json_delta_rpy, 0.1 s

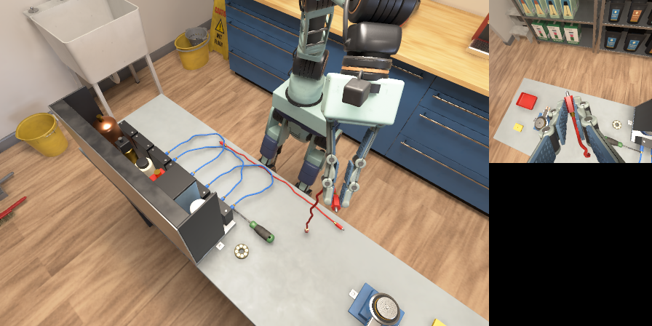R 567 368 566, 49 30 -82, 51 -86 -1, 13. Base. Camera 831 409 976, -42 -39 -82, -66 75 -2

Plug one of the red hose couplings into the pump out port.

{"arm": {"position": {"x": 3.6, "y": -27.0, "z": -3.6}, "rotation": {"roll": -0.4, "pitch": 1.2, "yaw": -5.3}, "grip": 0.00}}
